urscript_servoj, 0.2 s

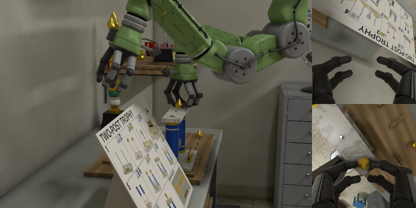R joints -36 -30 87 50 130 135 -158, 387 27 949, 0 0 -100, 81 -58 0, 23, tips 18 -20 131, 18 20 132, -18 15 130, -18 -15 130. L joints 34 1 56 79 125 144 30, 506 471 1084, 35 19 -92, -49 87 -1, 54, tips 18 35 134, 18 -35 134, -18 -34 134, -18 35 134. Torso joints 772. Base. Camera 157 1587 1270, 20 -96 -19, -98 -20 0
servoj([-0.6308, -0.5280, 1.5142, 0.8672, 2.2678, 2.3496, -2.7628]) # right
rq_move(207) # right
set_thumb([0.018, -0.020, 0.131]) # right
set_index([0.018, 0.020, 0.132]) # right
set_middle([-0.018, 0.015, 0.130]) # right
set_ring([-0.018, -0.015, 0.130]) # right
servoj([0.5853, 0.0097, 0.9702, 1.3707, 2.1810, 2.5136, 0.5285]) # left
rq_move(146) # left
set_thumb([0.018, 0.035, 0.134]) # left
set_index([0.018, -0.035, 0.134]) # left
set_middle([-0.018, -0.034, 0.134]) # left
set_ring([-0.018, 0.035, 0.134]) # left
set_torso([0.772])
set_base([0.000, 0.000, 0.0000])

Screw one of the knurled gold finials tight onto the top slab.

servoj([-0.6391, -0.5150, 1.4790, 0.9017, 2.2501, 2.3745, -2.5809]) # right
rq_move(243) # right
set_thumb([0.018, -0.006, 0.122]) # right
set_index([0.018, -0.002, 0.116]) # right
set_middle([-0.018, -0.002, 0.118]) # right
set_ring([-0.018, 0.002, 0.117]) # right
rq_move(145) # left
set_middle([-0.018, -0.034, 0.133]) # left
set_ring([-0.018, 0.034, 0.134]) # left
set_base([0.000, 0.000, -0.0003])
